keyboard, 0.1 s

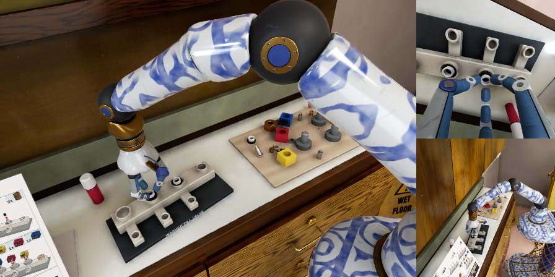R -197 483 426, -1 100 0, -95 -1 -30, 21, tips 0 -19 146, 16 9 146, -16 9 147. Base. Camera 562, -6 62 78, 100 9 0

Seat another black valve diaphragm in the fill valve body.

> x8 thumb 0 2 0 index -2 -1 0 middle 2 -1 0
